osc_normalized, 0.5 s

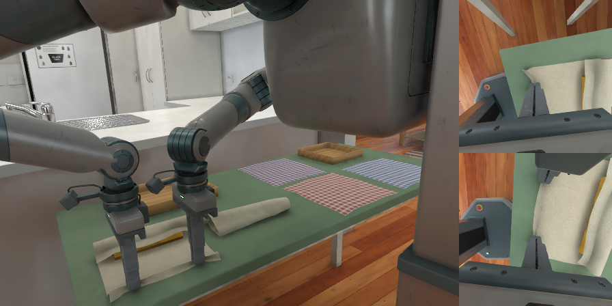R 358 107 14, 0 0 -100, 99 -16 0, 2. L 380 250 14, -1 0 -100, 99 -16 0, 2. Base. Camera -175 437 413, 75 -61 -25, -64 -76 -5

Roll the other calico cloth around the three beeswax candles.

[0.109, -0.017, 0.213, -0.001, 0.006, 0.000, 1.00, 0.102, -0.018, 0.217, 0.000, 0.000, 0.000, 1.00, 0.000, 0.000, 0.000]
